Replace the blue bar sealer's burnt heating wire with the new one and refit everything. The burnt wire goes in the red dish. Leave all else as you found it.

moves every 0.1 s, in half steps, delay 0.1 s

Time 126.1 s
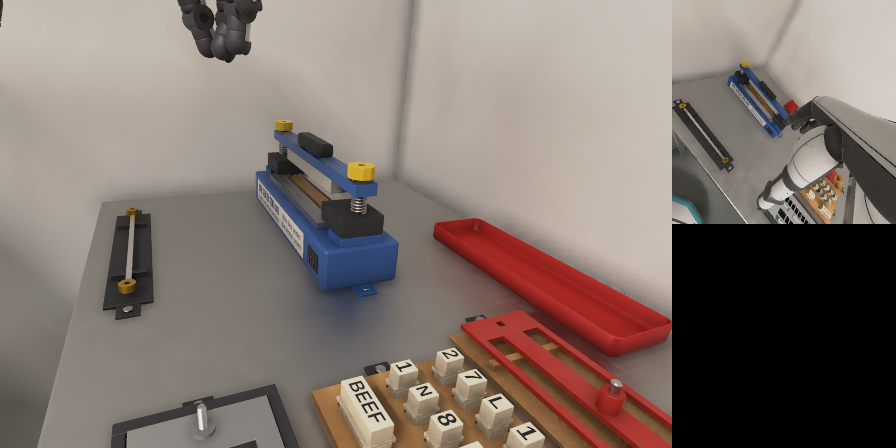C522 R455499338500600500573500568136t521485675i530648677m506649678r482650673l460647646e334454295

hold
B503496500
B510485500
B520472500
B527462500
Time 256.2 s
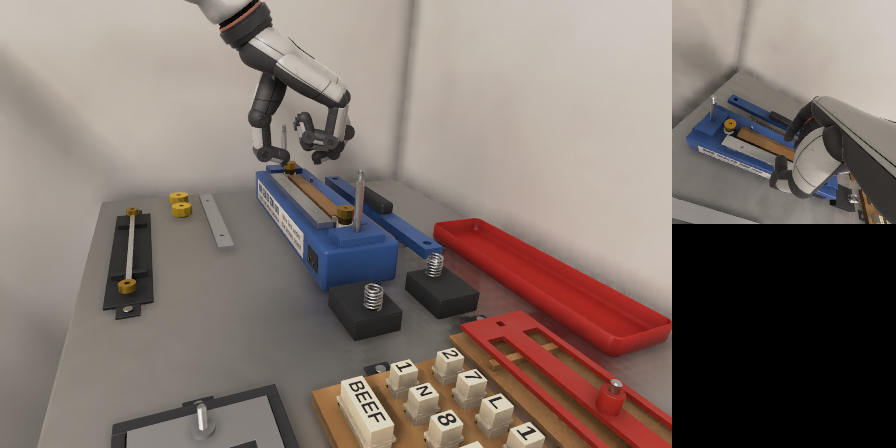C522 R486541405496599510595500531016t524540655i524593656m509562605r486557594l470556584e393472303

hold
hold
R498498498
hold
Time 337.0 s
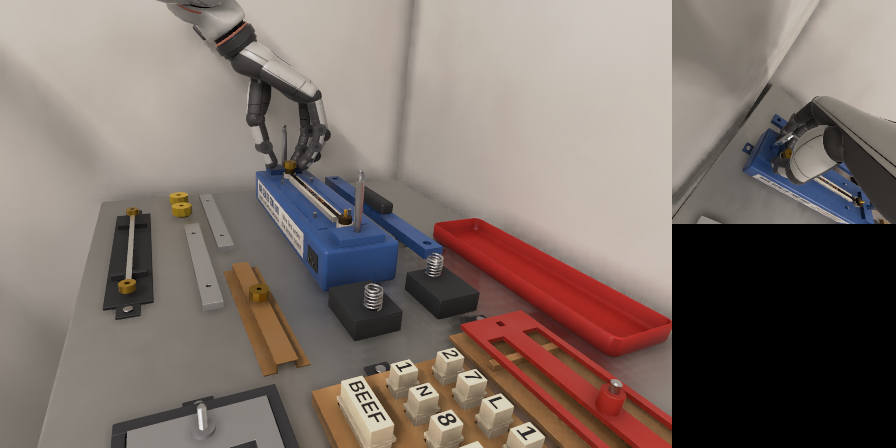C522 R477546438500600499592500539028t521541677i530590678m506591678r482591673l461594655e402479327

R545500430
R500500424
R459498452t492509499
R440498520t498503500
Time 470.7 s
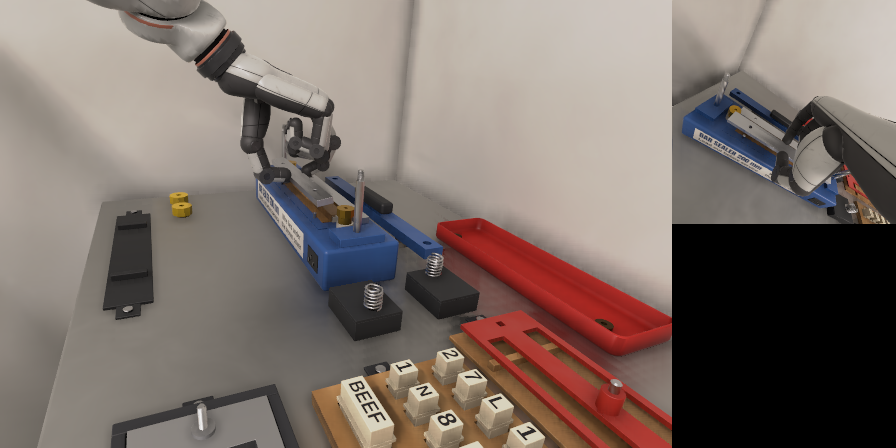C522 R485547404514599506591484538006t525547654i525585656m509564589r485561579l469560572e389471298

R498506496500498504500
R498512496499498508500
R500518496499498508500
R500520498
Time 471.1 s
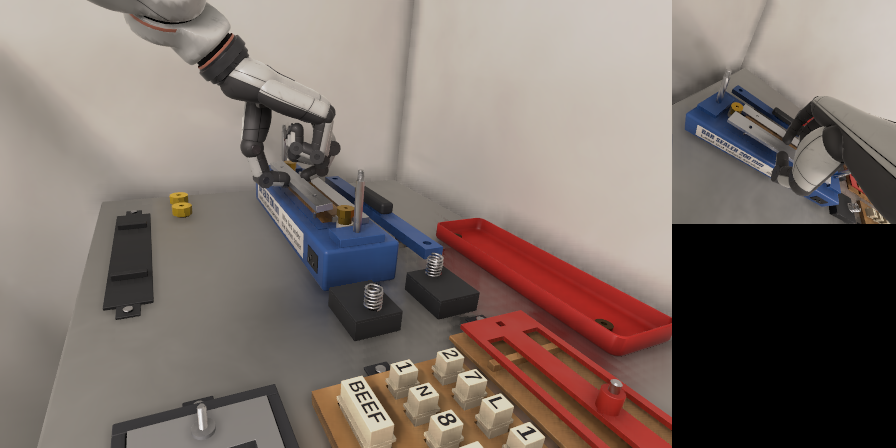C522 R485549403511599506591488539006t525547654i525585656m509564589r485561579l469560572e389471299

R498516498
R498508498
R498502498
R500502498
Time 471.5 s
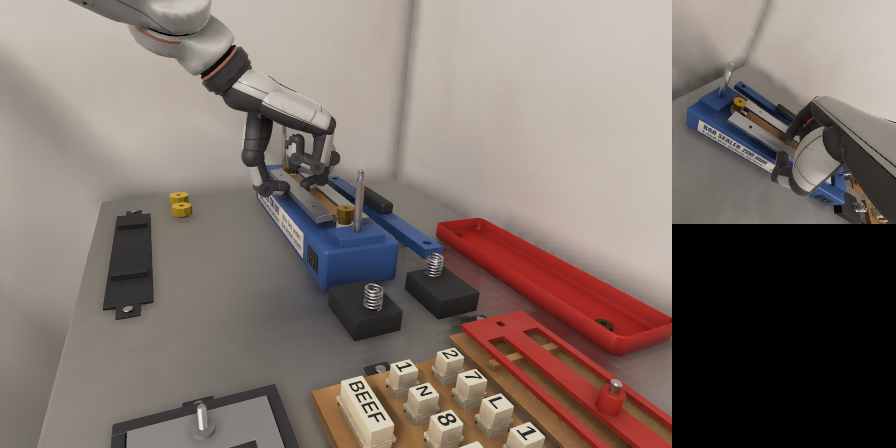C522 R484552403510599506591489540006t525547654i525585656m509564589r485561579l469560572e390471300

R500504498
R500506498
hold
hold
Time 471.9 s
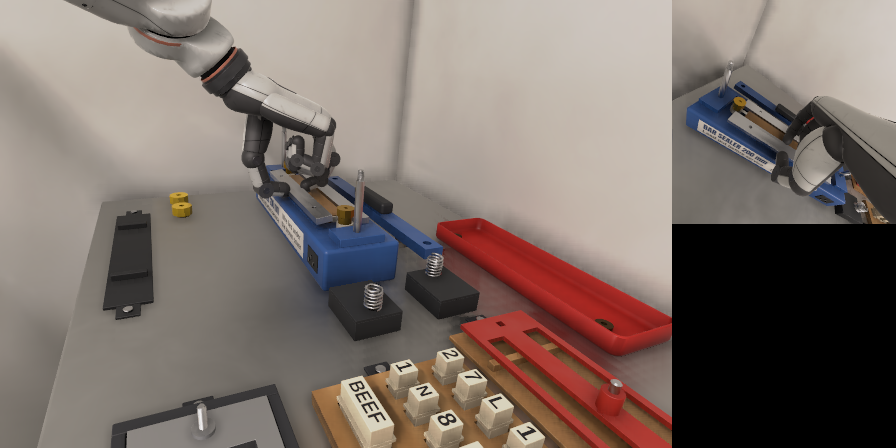C522 R485552403510599506591489540006t525547654i525585655m509564589r485561579l469560572e390471300

hold
hold
hold
R500498498500500500500
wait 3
Rt500507497i501493497
Rt500501500i500499500
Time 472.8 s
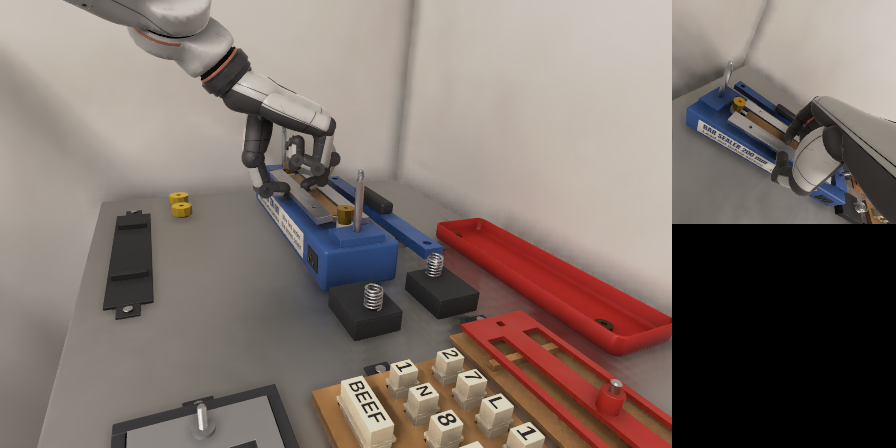C522 R485552403510599506591488540006t525547654i525585656m509564589r485561579l469560572e390471300

Rt500499500i500501500
Rt500498500i500502500
Rt500497500i500503500
Rt500497500i499504500
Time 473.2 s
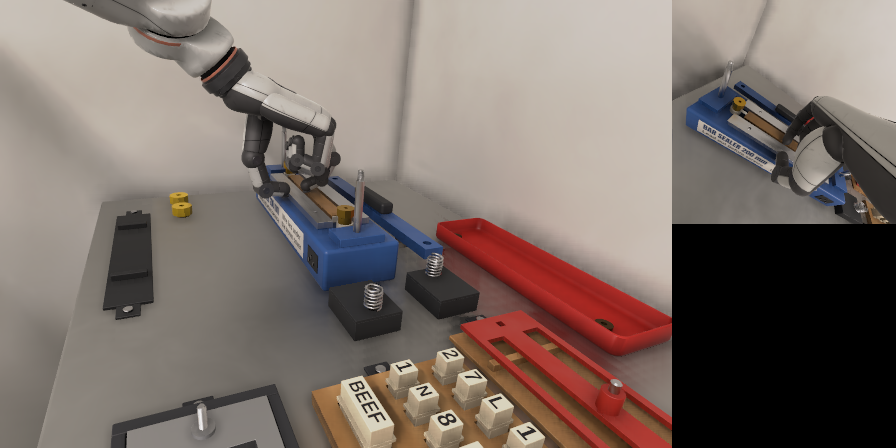C522 R485552403510599506591488540007t525546654i525585656m509564589r485561579l469560572e390471300

Rt500495500i499507500m500499505r501498503l500498503
Ri499507501m500499508r501499505l500498505
Rm500499508r501497510l500497508
Ri500501501m500500509l500499505
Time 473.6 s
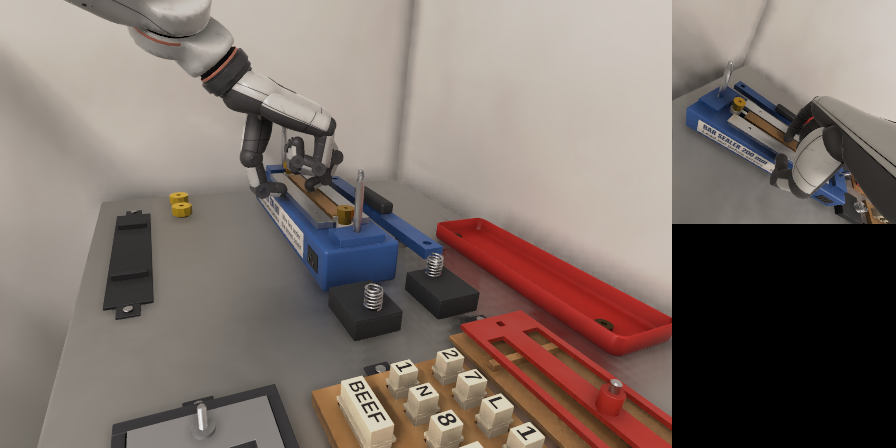C522 R485552403510599506591488540015t524541654i524592656m509563594r486560582l468558575e390471300

Rm500499508r499500505l501501504
Rr499500503l501500502
R500494498m500500503r499500503l501500502
R498476500500500502500l500500502
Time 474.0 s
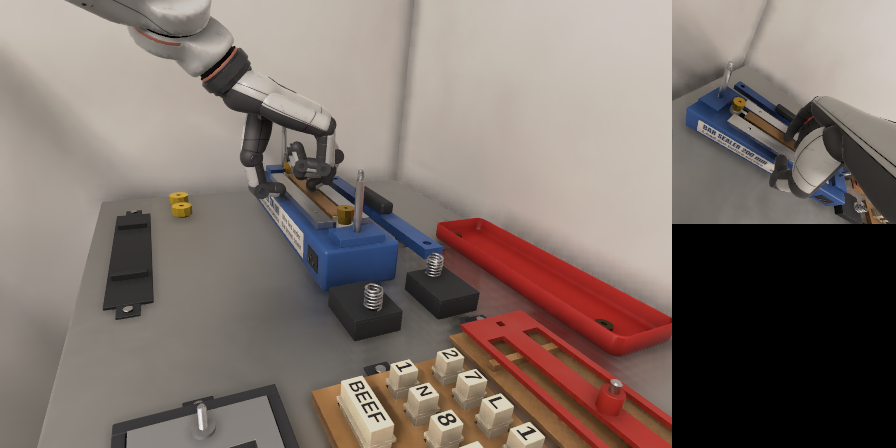C522 R485552403510599506591488540016t524540654i525593656m509562604r486559590l469557581e390471300

R502454500498500504500r500499502l500500502
R514434499495502508500r500499502
R522432500493502513500l501499501
R522446502493502513500l501499501
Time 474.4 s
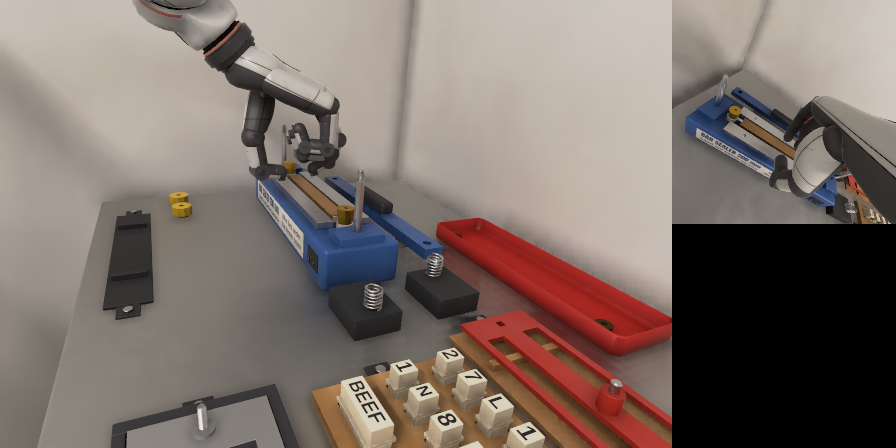C522 R486543403507600505592492539016t524540654i524594657m509562605r486557593l469557583e391471300

R516466502495500510500
R506484499497500506500l501499501
hold
R500498498
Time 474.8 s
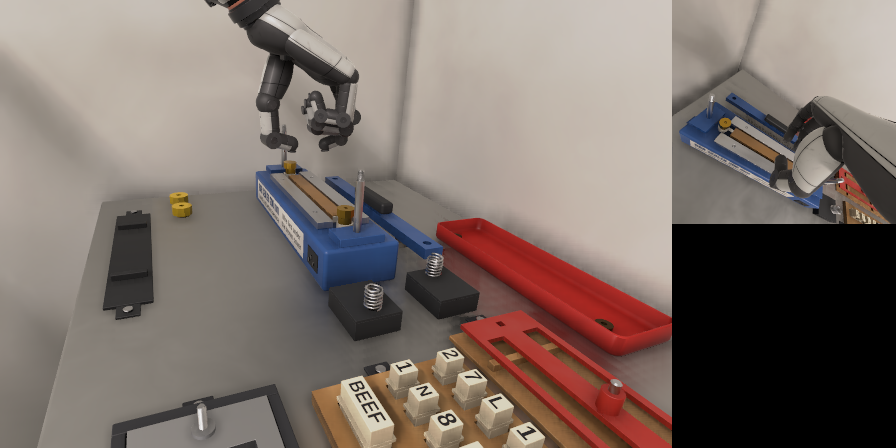C522 R488536404499600500592501539016t524540654i524594657m509562605r486557594l470556584e395472305

R500498498500500498500
hold
hold
hold
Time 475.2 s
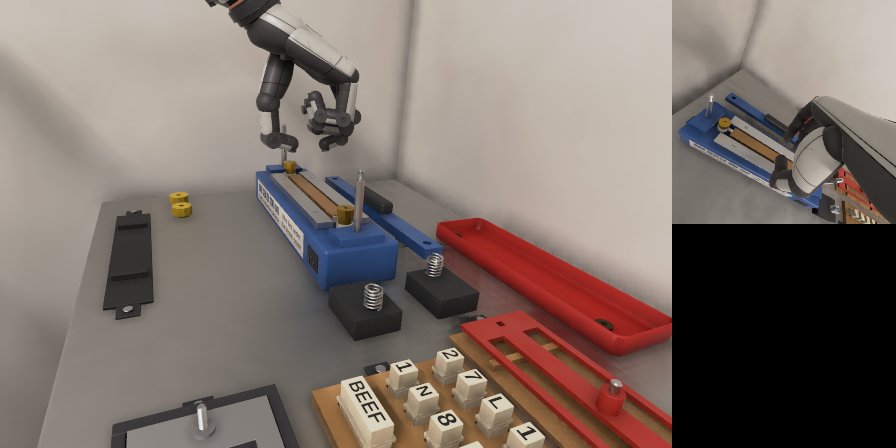C522 R489535404500600500592500539016t524540654i524594657m509562605r486557594l470555585e395472305

hold
hold
R500496496
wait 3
Rt500500501i500500501m500500501
Rt500493509i499509511m499501508r500499503
Rt499475520i499528520m498513541r500498524l501497514
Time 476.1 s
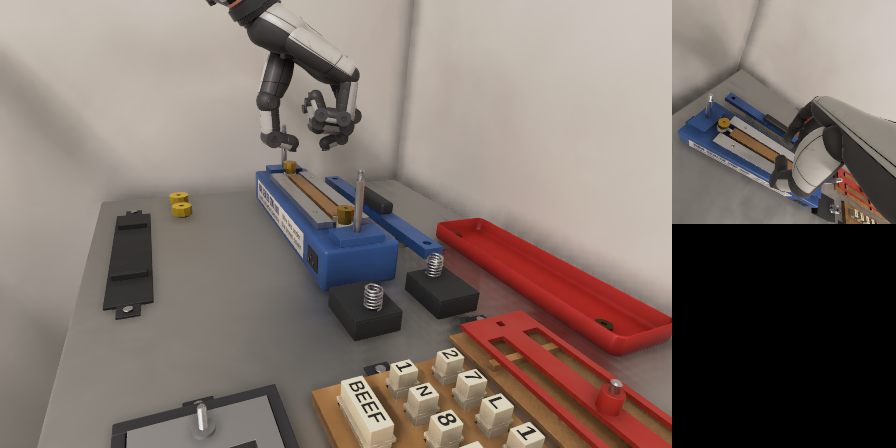C522 R489535403500600500592500539016t524540655i524594657m509562605r486557594l470555585e395472305

Rt500457521i503545518m496551566r497528565l500507547
Rt500455511i503538509m498582559r495571573l494548567
Rt498471501i503523500m499572529r497591547l487588546
R498498498t497486497i504510498m500535503l492573515
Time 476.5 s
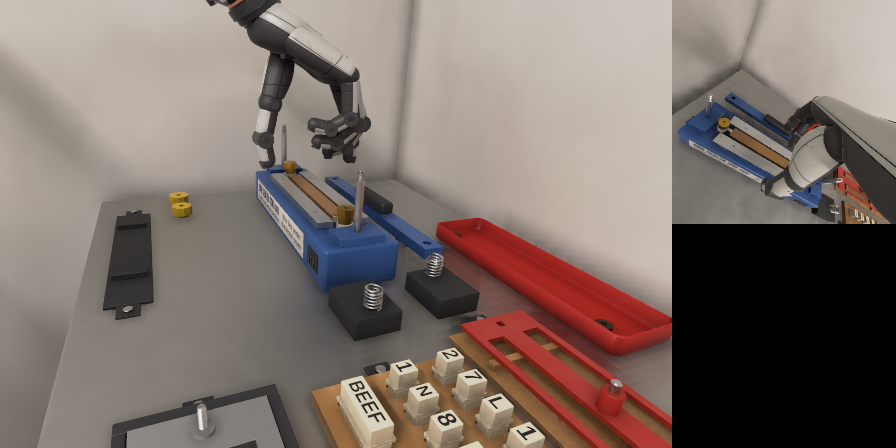C522 R489535403500600500592500539105t524498678i526639679m505609673r483583660l470564635e395472305

Rm500512499r501525498l497538494
Rr500509499l501513494
Ri501503499r500504500
Rl499508496
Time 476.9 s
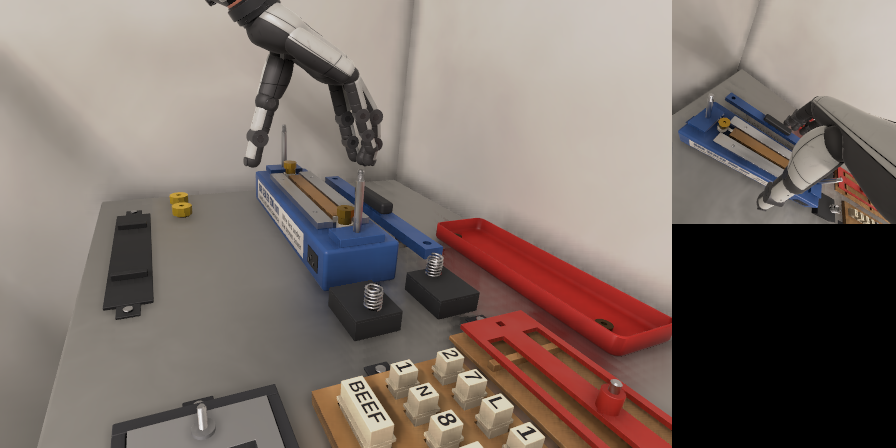C522 R489535403500600500592500539136t521484675i530645678m505648678r482647673l462639650e395472305

hold
hold
hold
hold
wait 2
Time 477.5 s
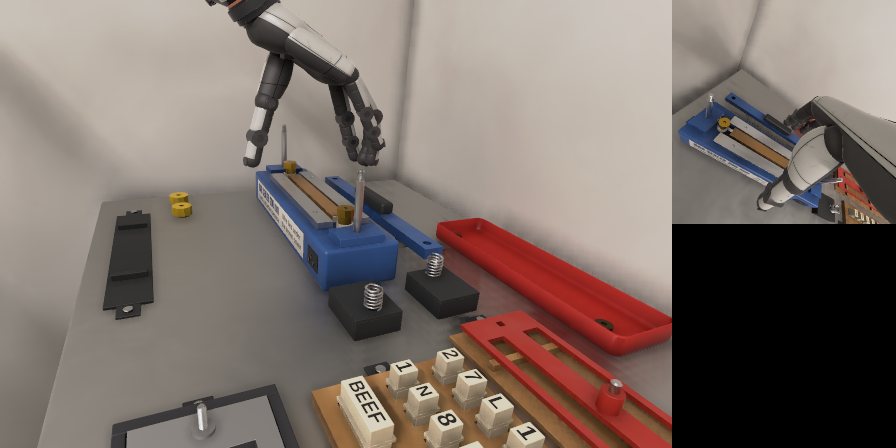C522 R489535403500600500592500539136t521484675i530646678m505649678r482650673l460647646e395472305

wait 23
R504482484500498500500t500509502i500498500m500496500r500496500l500497502
R509464467500496500500t500515502i500492500m500490500r500491500l500493504
R513450453500496500500t500516501i500491500m500488500r500489500l500492504
R515454449500496500500t500511500m500488500r500489500l500492504
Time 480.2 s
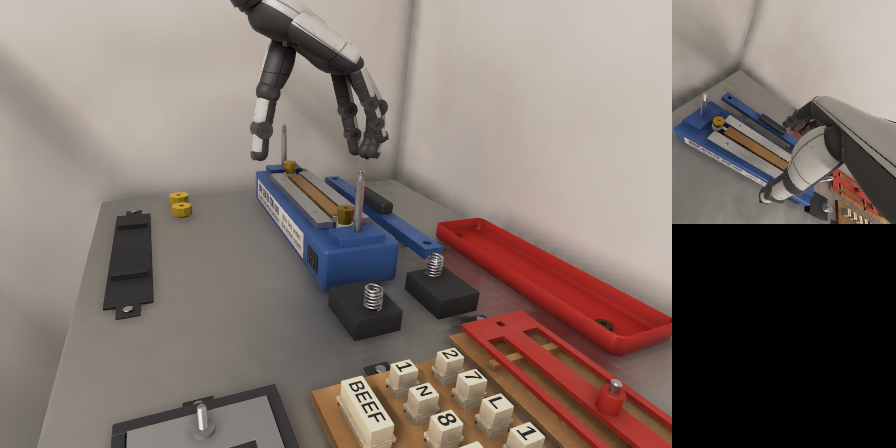C522 R490530399500600500591500541123t521496677i530638679m506642678r482643673l460642649e394472303

R518466444500496500500t500509499i500493499m500488500r500489500l500493503
R521478436t500512500i500490500m500488500r500489500l500493503
R523488432t500513500i500490500m500488500r500489500l501492503
R523496430t500512500i500489500m500488500r500489500l501491502
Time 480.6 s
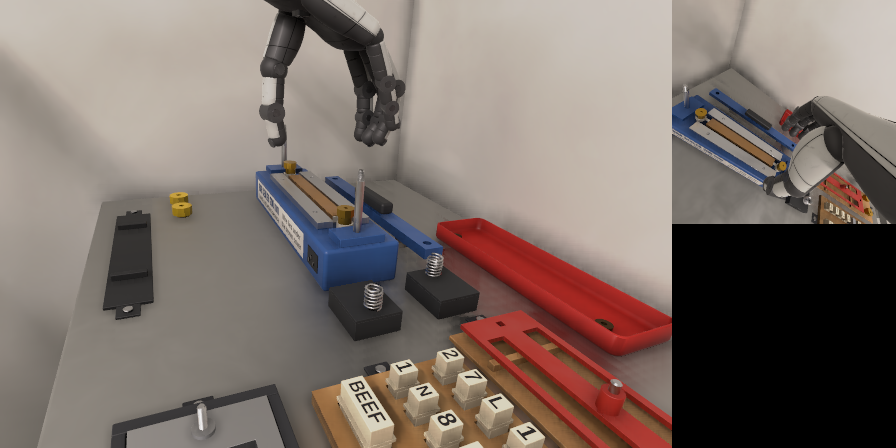C522 R494524386500600501590500543096t521510677i530627678m506627678r482629673l460632653e391471298

R525500430t500509500i500490500m500488500r500488500l500488502
R523502432t500502500i500489500m500495500r500489500l500487500
R523500432t500502500i500496500m500495500r500495500l500495500
R523500432t500502500i500495500m500497500r500496500l500496500
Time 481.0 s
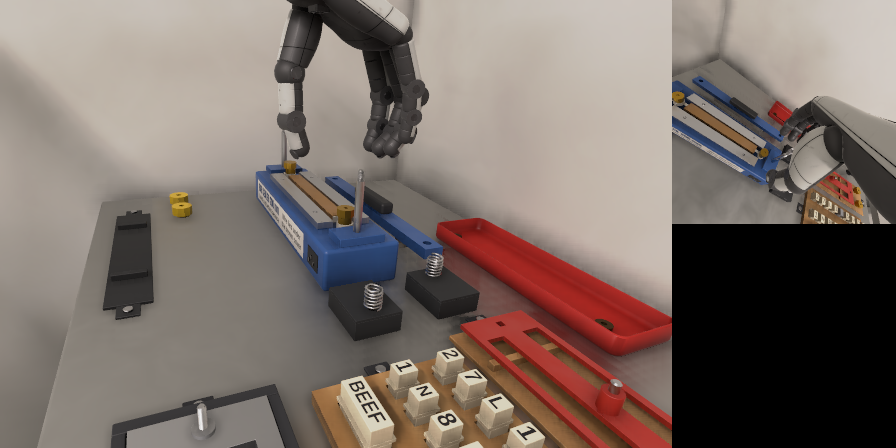C522 R499524371500600501590500543074t521519677i530614678m506615678r482614673l461616655e387471294

R525498434t500499500i500499500m500499500
R523502434t500506499i500494499m500498499
R520514438t500501500i500499500m500499500
R518528446t500509499i500495499m500497499
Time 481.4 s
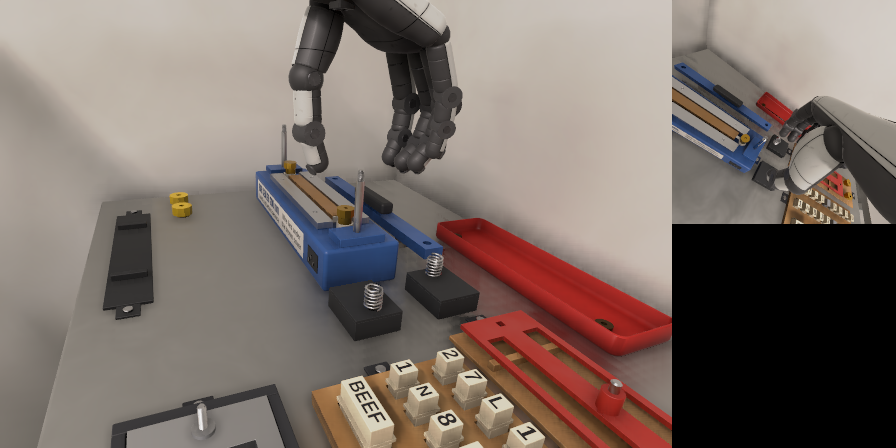C522 R505525357500600501590500543067t521523676i530610678m506612677r482612673l461615655e385471293

R512548465t500498500i500501500m500500501
R506562484
R500570496
R498568498
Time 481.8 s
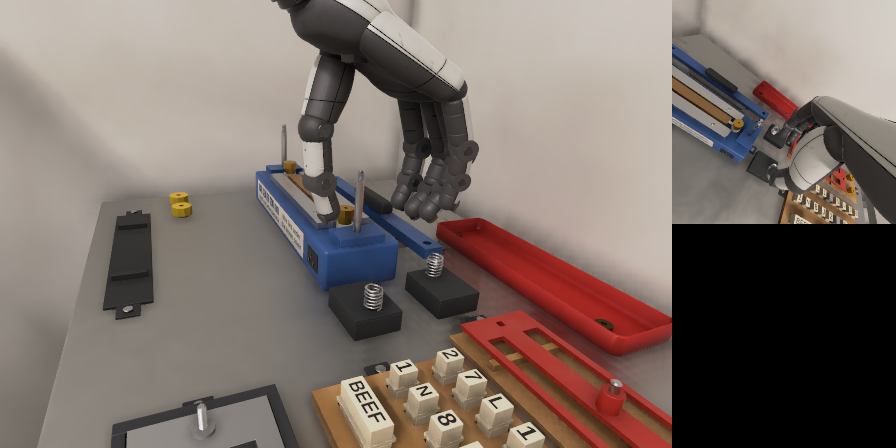C522 R507536351500600500590500543067t521523676i530610678m506612678r482612673l461615655e384471292

R498558498i500501500
R498544500
R498522500
hold
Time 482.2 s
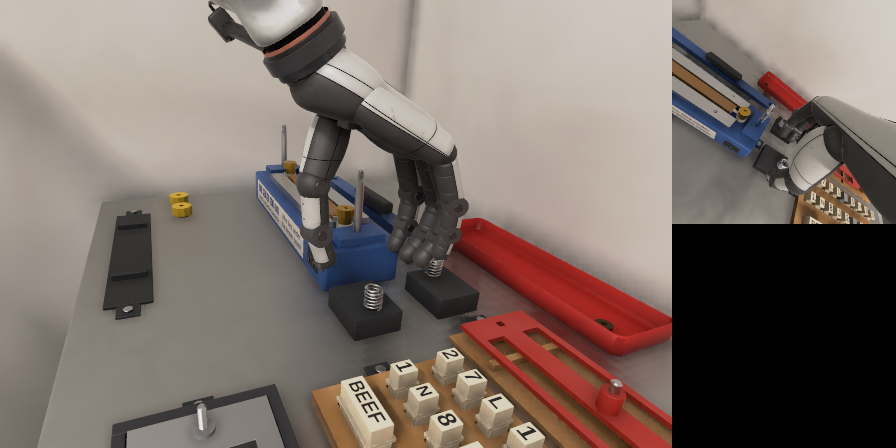C522 R507548350500600500591500542068t521522676i530611678m506612678r482612673l461615655e384471293

hold
R500498500500498500500
hold
hold
hold
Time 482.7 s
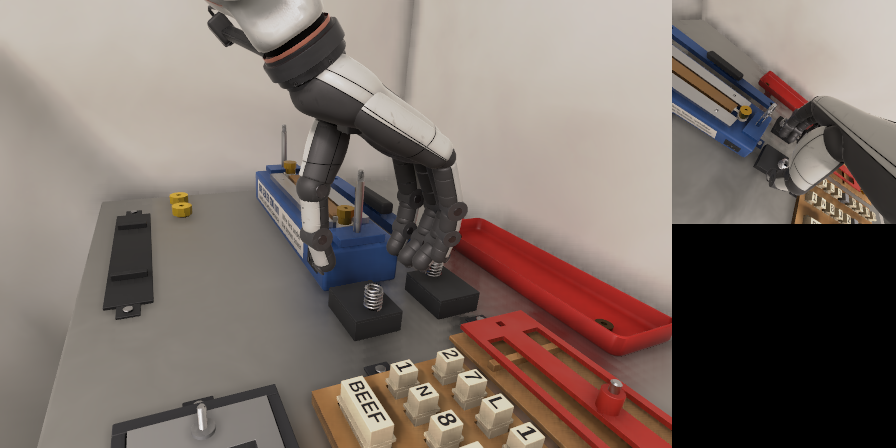C522 R507548351500600500590500543068t521522676i530611678m506612678r482612673l461615655e384471293

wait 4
R496518498
R494536497500498500500
R496550498
R498550498
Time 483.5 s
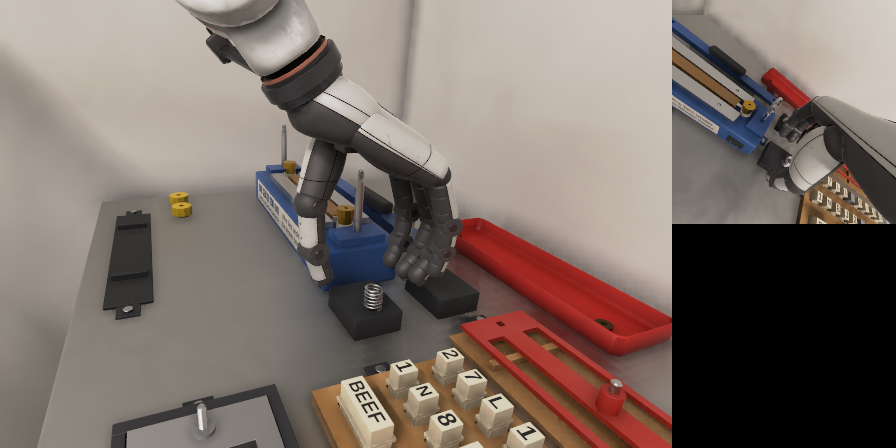C522 R506553350500600500590500544068t521522676i530611678m506612678r482612673l461615655e384471293

R498542498
R498528500
R500514500
hold
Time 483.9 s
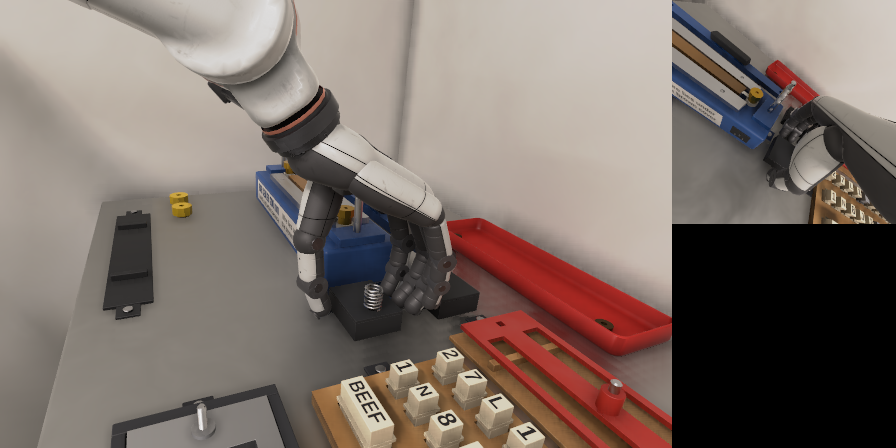C522 R506561350500600500590500544068t521522676i530611678m506612678r482612673l461615655e386471293

hold
hold
Rt500505500i500495500m500494499r500495500l500496500
hold
Rm500494499r500495500l500496500
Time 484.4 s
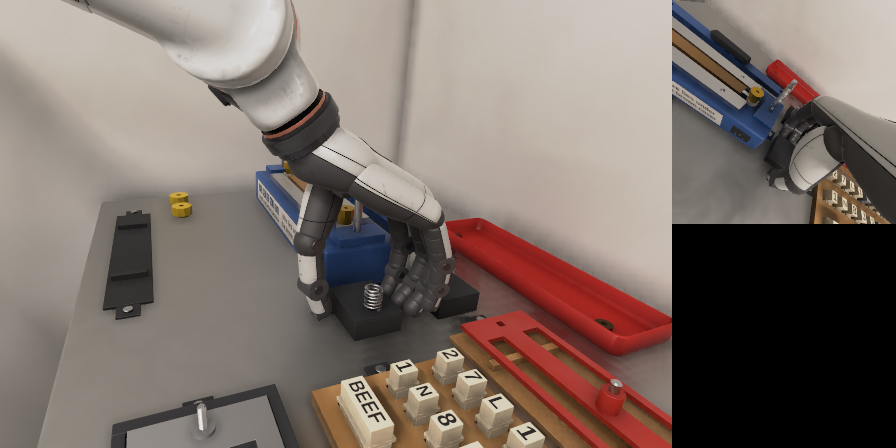C522 R506562350500600500590500544063t521524676i530609678m506608678r482609673l461612655e386471293

Rt500504500i500496500m500495500r500494500l500496500
Ri500496500l500496500
Rt500503500i500496500m500496500r500494500l500496500
Rt500503500i500496500m500495500r500494500l500496500
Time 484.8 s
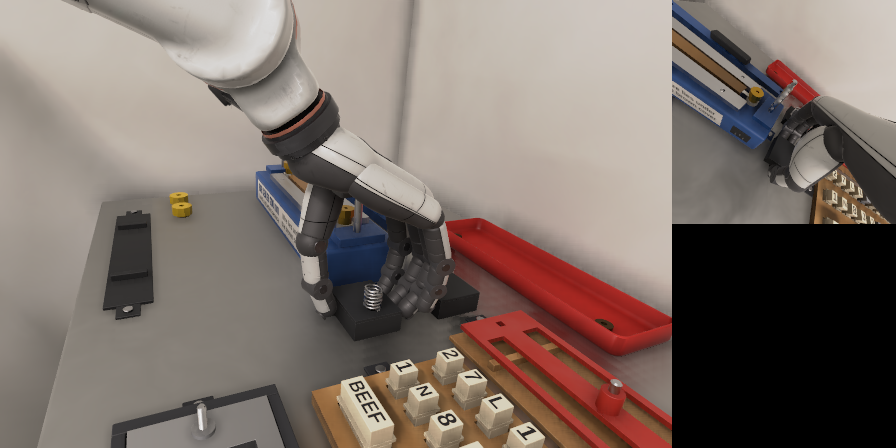C522 R506562350500600500590500544053t521528676i530603678m506603678r482602673l461607655e386471293

Rt500499500i500496500r500494500l500496500
Rt500500501i500501500m500501500r500497500l500495500
Rt500508499i500498500m500501500l500496500
Rt501516497i500495499m500498499
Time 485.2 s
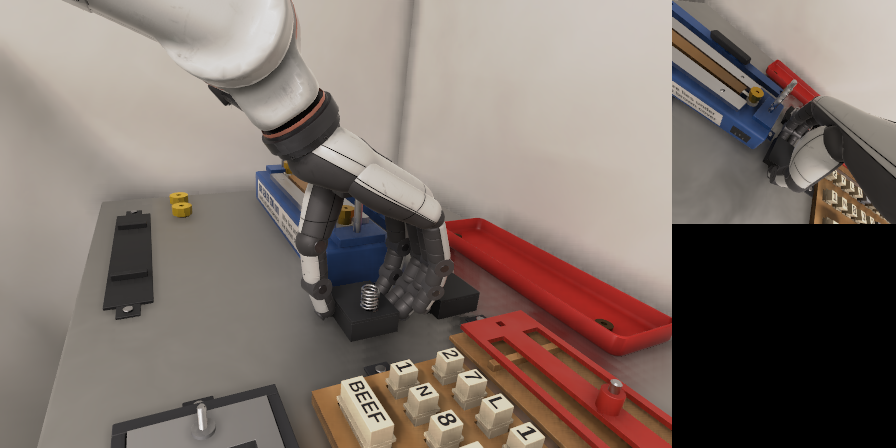C522 R506561350500600500590500544053t522527677i530602678m506600678r482597673l461602655e386471293

Rt501518497i500492499m500496499r500498499
Ri500491498r500496499
Rt500517497i500489498m500494499l500498500
hold
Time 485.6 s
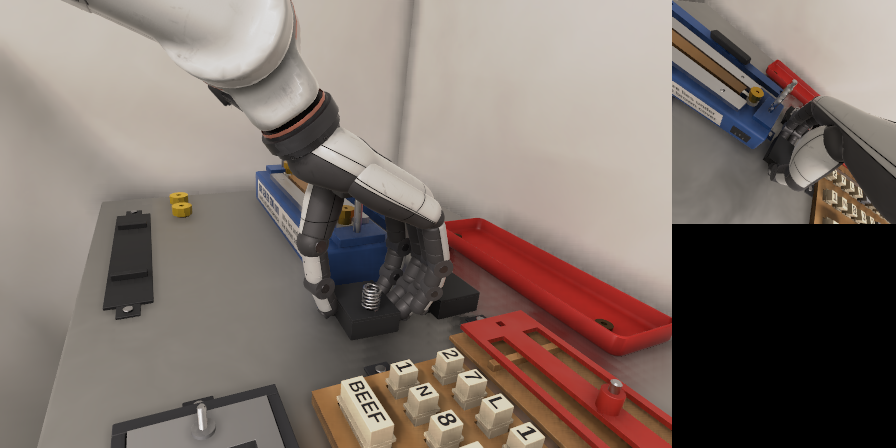C522 R506562350500600500590500544049t522531677i530602678m506600678r482598673l461600655e386471293

hold
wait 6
R500488498
R500468498
R500440500
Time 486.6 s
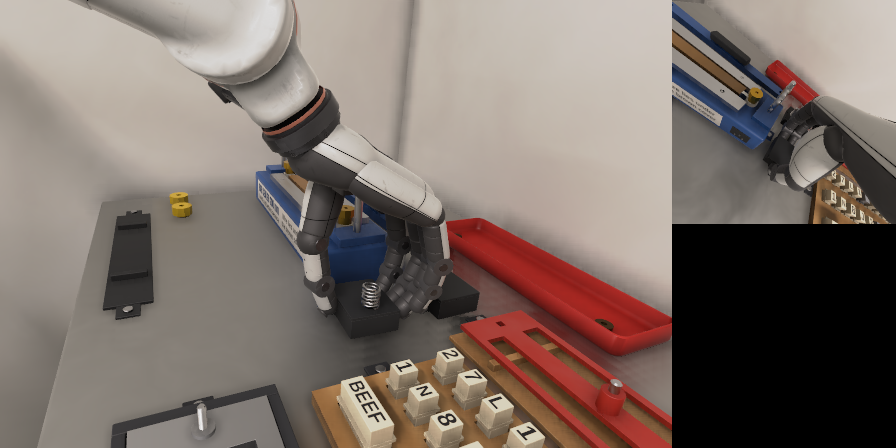C522 R506560350500600500590500544049t522530677i530601678m506600678r482597673l461599655e386471293

R498420500
R500408500
R500402498
R499402506t499517497r501496499
